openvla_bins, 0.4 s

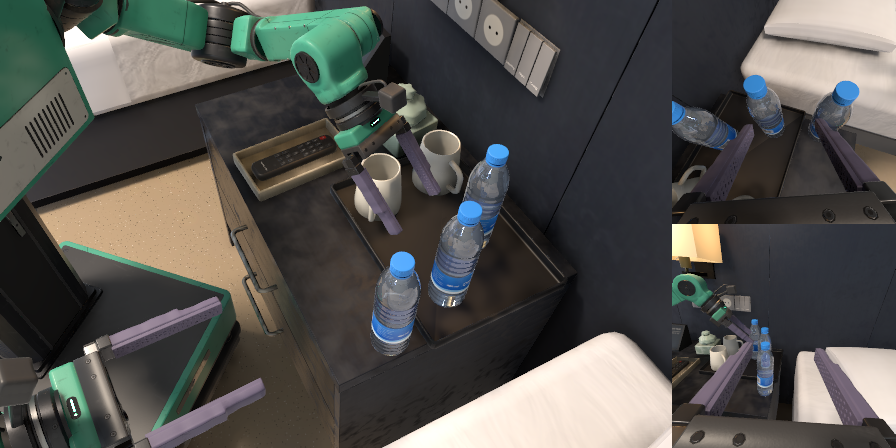R -96 111 498, 85 -34 39, 51 69 -51, 80. L 104 -25 759, 52 80 31, -65 60 -47, 80. Camera 789, 0 -62 -79

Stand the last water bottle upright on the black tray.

128 128 128 128 128 128 255 76 140 104 125 138 136 254
